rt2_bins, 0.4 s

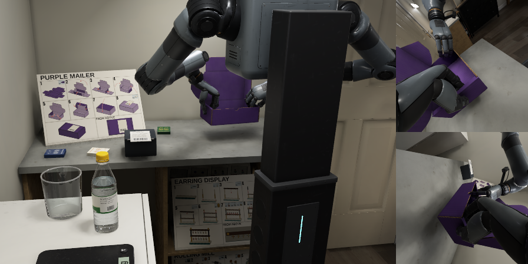R 490 -167 988, 61 0 -79, 0 100 0, 4, tips 18 38 122, 25 58 124, 6 60 122, -14 57 121. L 512 40 977, 0 6 -100, 8 100 6, 4, tips 17 -33 123, 24 -54 124, 6 -53 124, -13 -51 121. Base. Camera -1048 626 1457, 89 -31 -33, -32 -95 2

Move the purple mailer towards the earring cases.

0 149 110 84 128 128 130 255 128 129 127 128 128 128 128 127 128 128 128 128 148 109 84 127 128 129 255 128 128 128 128 128 128 128 128 128 128 128 128 128 128 128
